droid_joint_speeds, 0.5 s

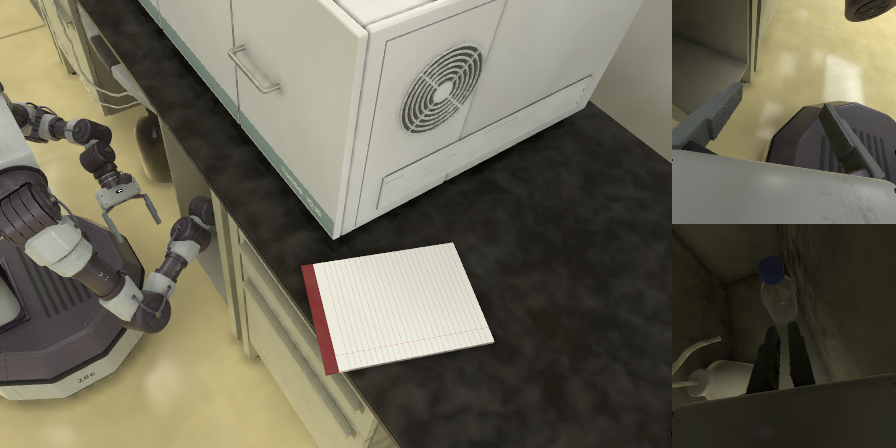R joints 18 27 -33 105 12 -68 -147, 622 -230 197, 78 -12 -62, -12 -99 5, 12. L joints 17 32 -48 128 -54 -23 -130, 293 -67 208, 5 -86 -52, -99 -9 7, 104. Torso joints 231. Camera 112 -1113 1562, 39 46 -80, 82 -57 8

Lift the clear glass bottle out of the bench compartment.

[0.31, -0.36, 0.45, -0.47, -0.52, 0.00, -0.01, 0.43, 0.00, 0.00, 0.00, 0.00, 0.00, 0.00, 0.01, 0.00, -0.001]
